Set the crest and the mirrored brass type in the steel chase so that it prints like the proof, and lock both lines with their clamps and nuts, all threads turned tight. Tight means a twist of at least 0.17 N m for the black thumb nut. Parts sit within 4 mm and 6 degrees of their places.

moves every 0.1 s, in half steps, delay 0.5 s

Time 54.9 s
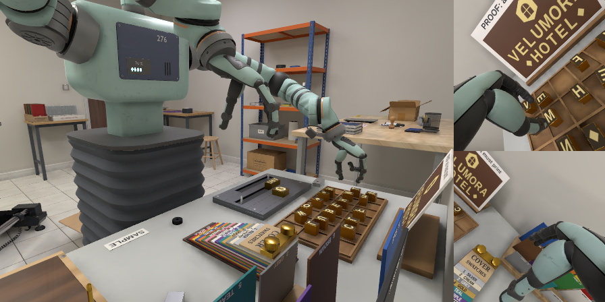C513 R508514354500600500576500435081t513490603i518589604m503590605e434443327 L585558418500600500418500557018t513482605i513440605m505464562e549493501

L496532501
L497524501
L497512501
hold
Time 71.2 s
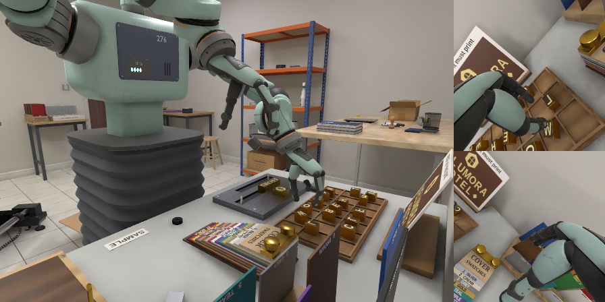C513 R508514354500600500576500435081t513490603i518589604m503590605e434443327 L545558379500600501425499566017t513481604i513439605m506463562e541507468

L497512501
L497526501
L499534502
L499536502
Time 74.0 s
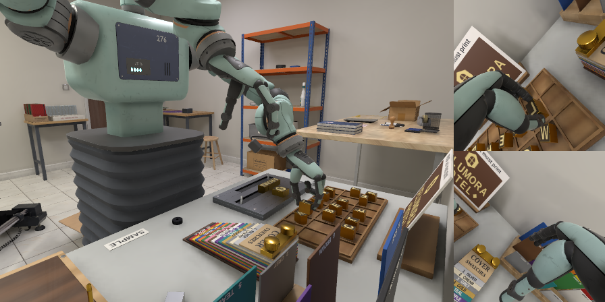C513 R508514354500600500576500435081t513490603i518589604m503590605e434443327 L542559383499600501425499566010t513476604i513443605m506463557e541508472

L459510592505498506500e490494572
L464516583505500504500e486494565
L476528555e486500544
L488534526501500503500
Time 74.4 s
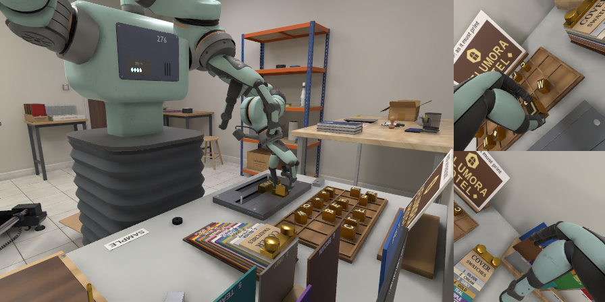C513 R508514354500600500576500435081t513490603i518589604m503590605e434443327 L532558407495600503425494566010t513476604i513444605m506463554e542509494

L493522508
L497504501502500501500
L498498499
hold
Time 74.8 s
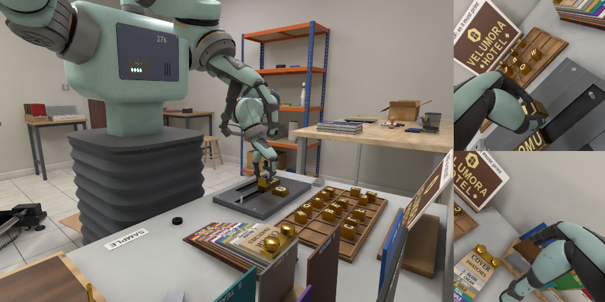C513 R508514354500600500576500435081t513490603i518589604m503590605e434443327 L525561426492599506425490565011t513477604i512444605m506462553e539508508

hold
L497500501
L497506501500502500500
L498506499
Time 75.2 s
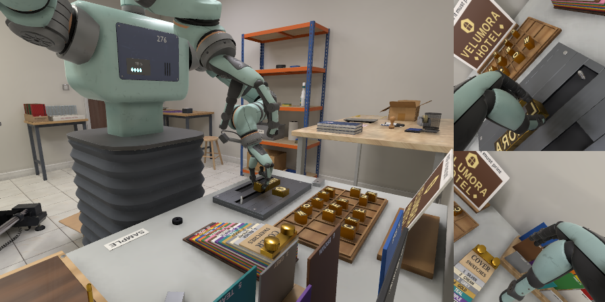C513 R509514354500600500576500435081t513490603i518589604m503590605e434444327 L524566427491599507425489565011t513477604i512444605m506462553e538509509

L500504500
L500502500499500497500
L500500500495500494500
L499502502492500491500
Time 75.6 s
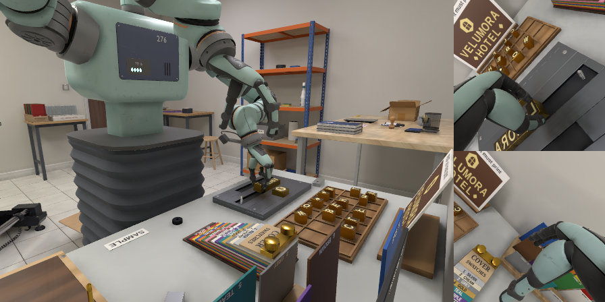C513 R508514354500600500576500435081t513490603i518589604m503590605e434444327 L524567428491599507425488566011t513477604i512444605m506462553e538509509

L497502503490500491500
L496502505492500491500
L498502506495500494500
L500500506497500497500
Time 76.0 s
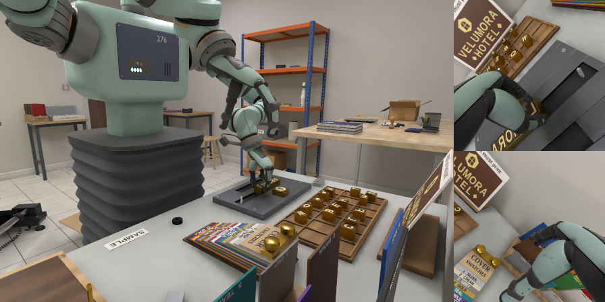C513 R509514354500600500576500435081t513490603i518589604m503590605e434444327 L524568427492600506425491566011t513477604i512444605m506462553e537510509

L500498506
L501496504
hold
hold
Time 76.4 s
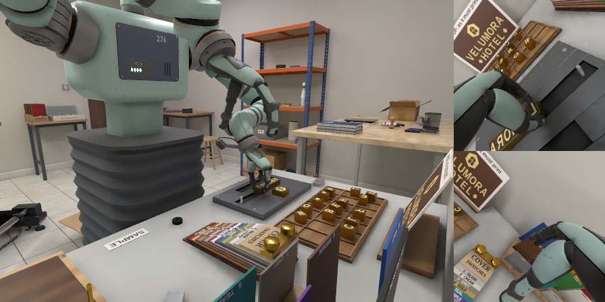C513 R508514354500600500576500435081t513490603i518589604m503590605e434444327 L524569428498600500425498566011t513477604i513444605m506462553e535511511

Lt500490497i502509498
Lt500497499i501503499
Lt500501500i500499500
Lt500501500i499499500
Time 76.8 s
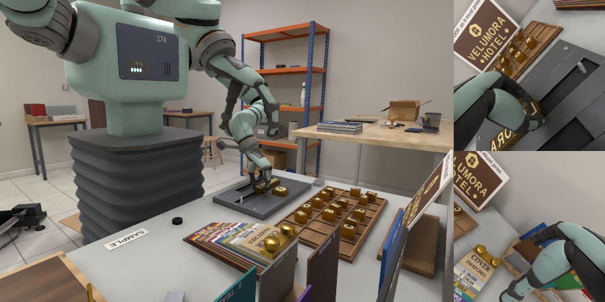C513 R508514354500600500576500435081t513490603i518589604m503590605e434444327 L524569429499600499425500566011t513477604i513444605m506462553e535510513

Lt500502500i500498500
Lt500502500i500498500
L498498499t500502500i500498500
Lt500503500i500499500m500501502
L498494499t500502500m500501505
L501470498500502500500i500499500m500501506
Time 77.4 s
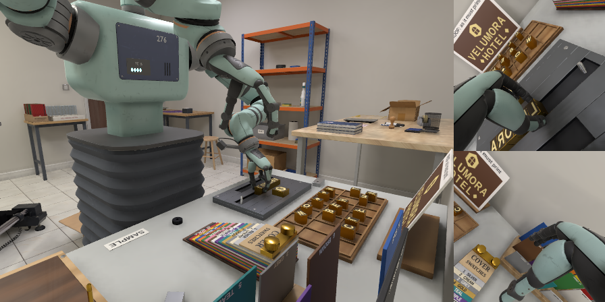C513 R508514354500600500576500435081t513490603i518589604m503590605e434444327 L525569429499600499425500566015t513480604i513441605m506462553e535510513

L511446493m500501506
L537450474500508500500m500500504e533462481
L566466451501516498500m500500503e544452468
L580480439501520498500e542456461
L584488438500520500500
L586492439500520500500
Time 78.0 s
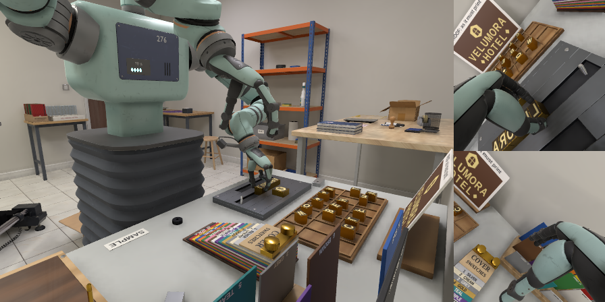C513 R508514354500600500576500435081t513490603i518589604m503590605e434444327 L525565428499600499426500567017t513482604i513440605m506464558e537508513

L584494438498518499500
L581496442498518499500
L576496446499518497500
L560496456499514497500
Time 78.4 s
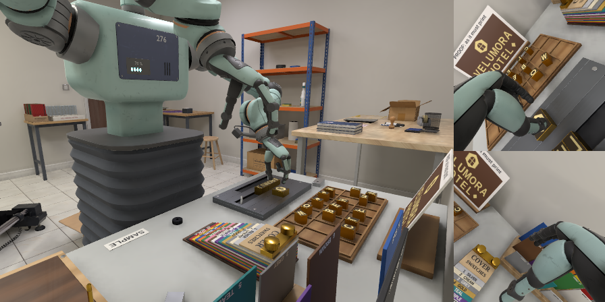C513 R509514354500600500576500435081t513490603i518589604m503590605e434444327 L540559417499600500434500575018t513482604i513439605m506464562e545499505

L542498467500510500500
L522498484
hold
L497496501499500497500
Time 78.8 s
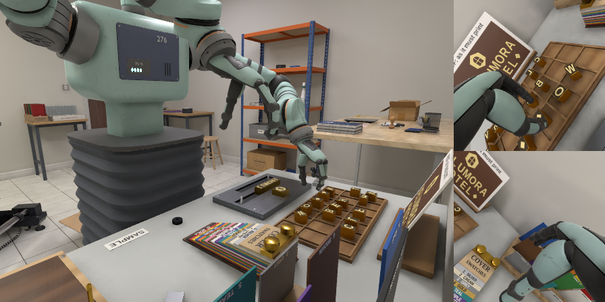C513 R509514354500600500576500435081t513490603i518589604m503590605e434443327 L559558404499600500446499584018t513482604i513439605m506464562e550494494

hold
L497498501500500500500
hold
hold
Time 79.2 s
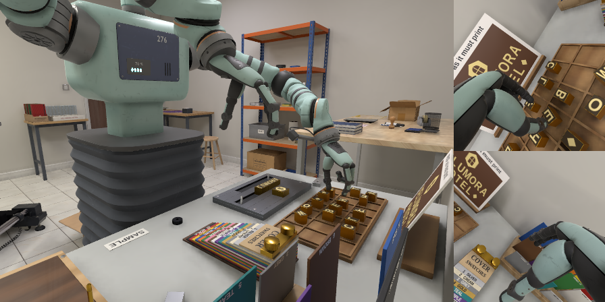C513 R509514354500600500576500435081t513490603i518589604m503590605e434443327 L568558398499600500451499587018t513482604i513439605m506464562e551493489

L497510501
L497524501
L497534501
L498536499
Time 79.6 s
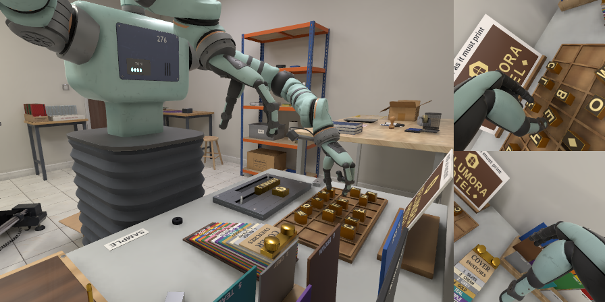C513 R508514354500600500576500435081t513490603i518589604m503590605e434444327 L567558398500600500451500587018t513482604i513439605m506464562e551493489

L498532499e493514487
L497524501
L497512501
hold
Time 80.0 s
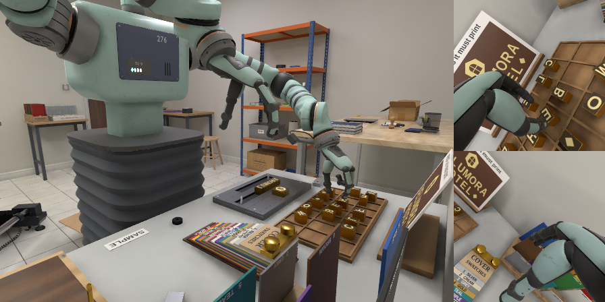C513 R508514354500600500576500435081t513490603i518589604m503590605e434444327 L568562398500600500451500587018t513482604i513439605m506464562e550496489

L497496501
hold
hold
hold
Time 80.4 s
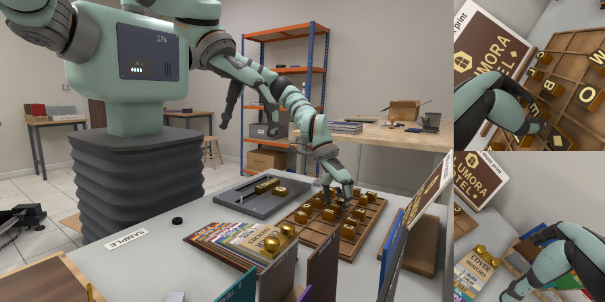C513 R509514354500600500576500435081t513490603i518589604m503590605e434443327 L568569398500600500451500587018t513482604i513439605m506464562e548498487

L498496499
L498494499
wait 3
Lt500495500i500504500
hold
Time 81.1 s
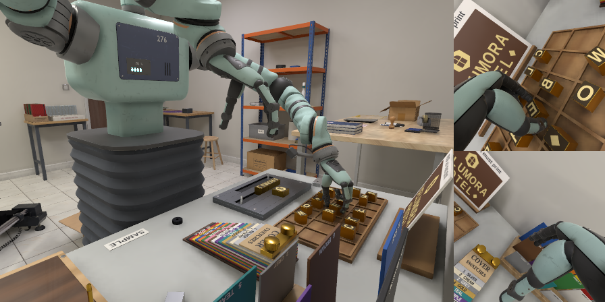C513 R508514354500600500576500435081t513490603i518589604m503590605e434443327 L567569398500600500451500587018t513482604i513439605m506464562e548498487

Li500504500
Lt499499500i500501500
Lt500494499i501506499m500500499
Lt501489497i502511497m500500497
Lt501487496i502512496
Lt501486496i501513496m500500497
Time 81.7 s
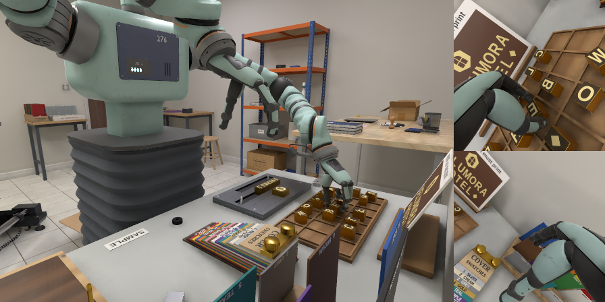C513 R508514354500600500576500435081t513490603i518589604m503590605e434443327 L567569398500600500451500587013t513479605i513442605m506464562e548498487

L497482501m500500497
L497456501
L482444509500498500500i502512497m500500497
L455446524504492501500
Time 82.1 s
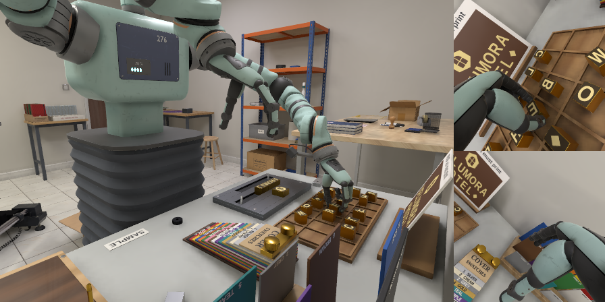C513 R508514354500600500576500435081t513490603i518589604m503590605e434443327 L567569398500600500451500587011t513477604i513443605m506464561e548498487

L430460537505486504500
L417478545505482504500m500500498
L411492550505480504500
L409498549505480506500
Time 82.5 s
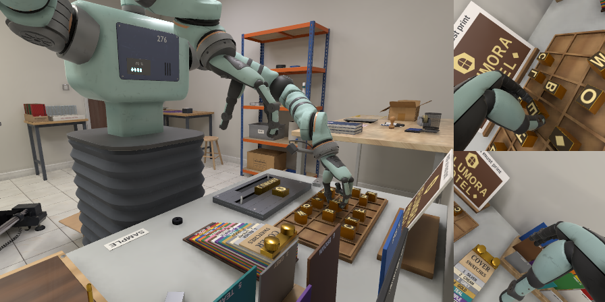C513 R509514354500600500576500435081t513490603i518589604m503590605e434443327 L567564398500600500451500587010t513477604i512444605m506464557e550495490

L409502549505480506500t501488497m500499499e486522519
L409504549505480506500e483526514
L412508548505482506500e480534510
L417514545505484504500e474540509
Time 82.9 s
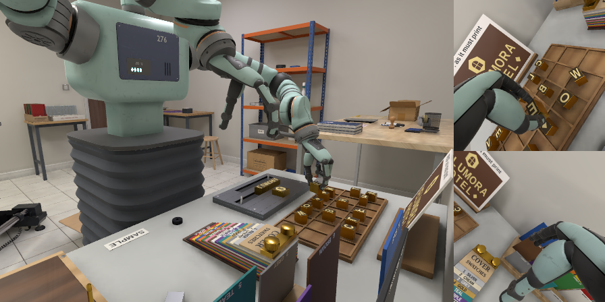C513 R508514354500600500576500435081t513490603i518589604m503590605e434443327 L554557405498600502443497582010t513476604i513444605m506464555e549495496

L435522534503486503500e475538507
L462530520503492503500
L485528508
L495512503
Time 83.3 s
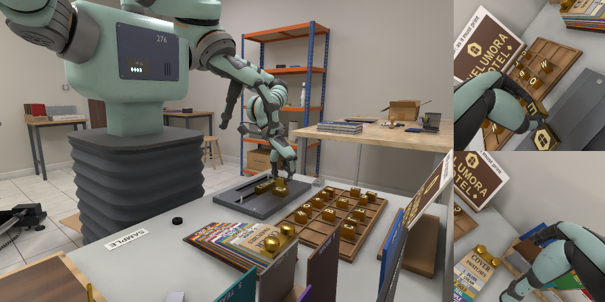C513 R508514354500600500576500435081t513490603i518589604m503590605e434443327 L535558416494600505431493572010t513477604i513444605m506463553e546500501

hold
hold
hold
L497502501
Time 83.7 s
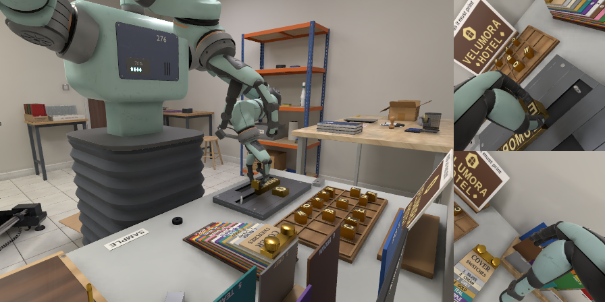C513 R508514354500600500576500435081t513490603i518589604m503590605e434443327 L521563424491599506425489565011t513477604i513444605m506463553e541508503

L497508501498500499500
L499508502
L499504502
L500502500499500497500
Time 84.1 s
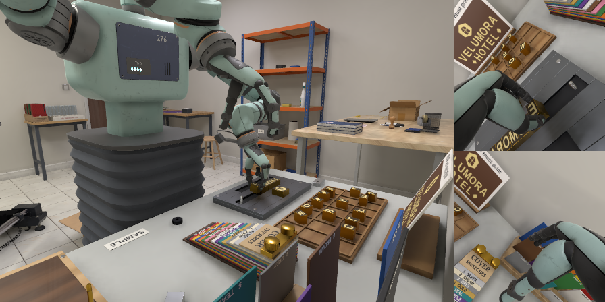C513 R509514354500600500576500435081t513490603i518589604m503590605e434443327 L521565424491599507425488565011t513477604i513444605m506463553e540508503

L500500500495500494500
L497500501492500491500
L497502503490500491500
L498502506492500491500
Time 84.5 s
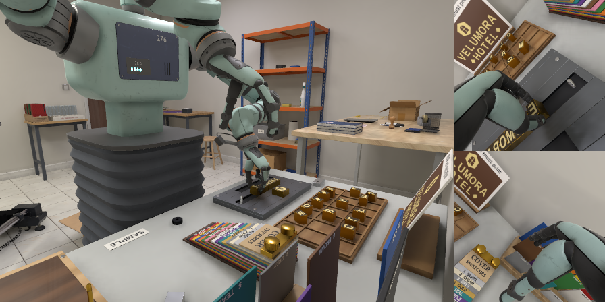C513 R508514354500600500576500435081t513490603i518589604m503590605e434443327 L521567424491599506425489565011t513477604i513444605m506463553e539509504

L498502508494500494500
L500500506497500497500
L501498504
hold
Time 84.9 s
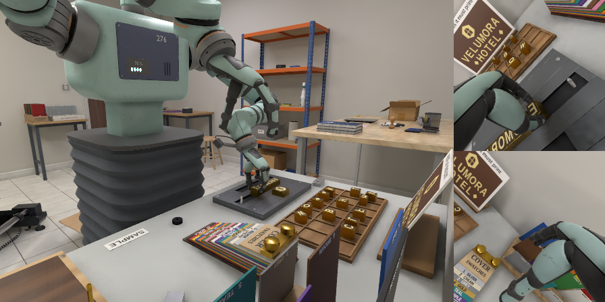C513 R508514354500600500576500435081t513490603i518589604m503590605e434443327 L521568424496600501424496565011t513477604i513444605m506463553e538511505

L499496502
hold
hold
Lt501490498i501509498
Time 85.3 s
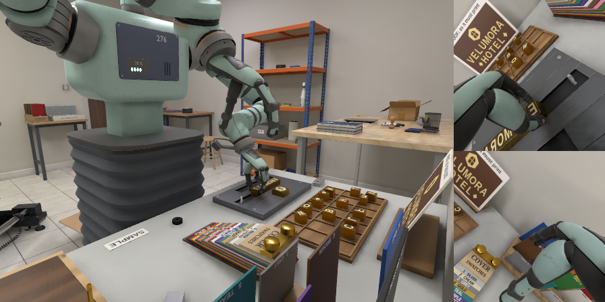C513 R509514354500600500576500435081t513490603i518589604m503590605e434443327 L521569425499600498424500565011t513477604i513444605m506463553e537511507

Lt500497499i500503499
Lt500501500i500499500
Lt500501500i500499500
Lt500502500i500498500
Lt500502500i500498500
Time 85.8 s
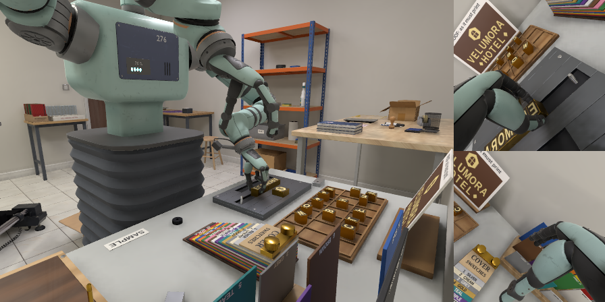C513 R508514354500600500576500435081t513490603i518589604m503590605e434443327 L521569425499600498424500565011t513477604i513444605m506463553e537511507

Lt500502500
Lt500503500m500500502
L498494499t500502500m500500505
L504472499i500499500m500501506
L517450499m499501506
L552454495m499500504e533450502
L585468491500502500500
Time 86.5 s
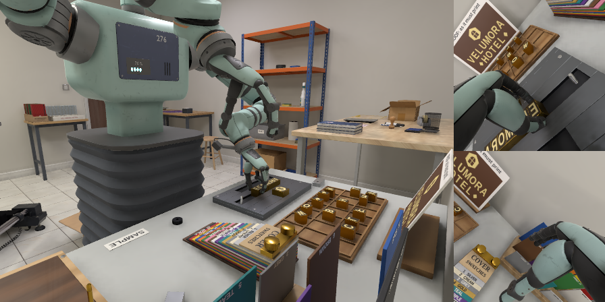C513 R508514354500600500576500435081t513490603i518589604m503590605e434443327 L521568425499600498424500565016t513480605i512441605m506463553e537511507

L602480490m500500502
L606488489501502498500
L606492489501502498500m500500501
L606492489
